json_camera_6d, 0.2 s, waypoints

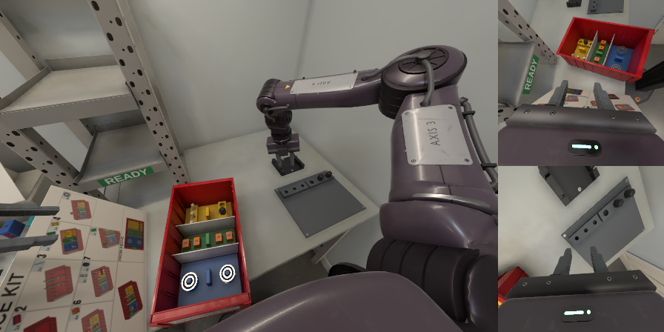R 148 -14 664, 27 68 69, 95 -7 -30, 36. L -387 114 323, 46 22 86, 46 77 -44, 50. Base. Head -24 45. Camera 645, 0 -70 -71
{"right": {"position": [0.148, -0.014, 0.664], "rotation": [0.158, -0.733, 0.661, 0.950, -0.068, -0.304], "gripper": 0.036}, "left": {"position": [-0.387, 0.114, 0.323], "rotation": [0.760, -0.599, -0.251, 0.460, 0.769, -0.443], "gripper": 0.050}, "base": [0.000, 0.000, 0.000], "head": [-0.425, 0.786]}

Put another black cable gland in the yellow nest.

{"right": {"position": [0.196, -0.018, 0.684], "rotation": [0.436, -0.729, 0.528, 0.848, 0.135, -0.513], "gripper": 0.036}, "left": {"position": [-0.387, 0.114, 0.323], "rotation": [0.761, -0.599, -0.250, 0.460, 0.770, -0.443], "gripper": 0.050}, "base": [0.000, 0.000, 0.000], "head": [-0.422, 0.786]}
